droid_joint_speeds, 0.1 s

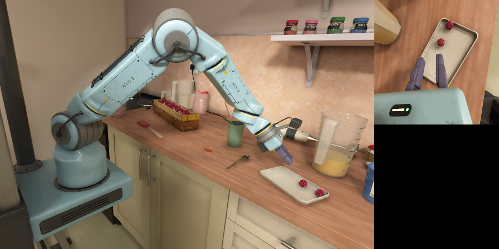R joints 65 44 36 100 -116 49 -81, 496 -483 983, 22 -70 -68, -96 -30 0, 24. Torso joints 531. Base. Camera -147 -660 1269, 69 66 -31, 70 -71 5

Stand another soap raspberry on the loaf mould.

[-0.02, 0.20, -0.08, -0.32, 0.14, 0.14, -0.16, 0.66, -0.009, 0.000, 0.000, 0.00]
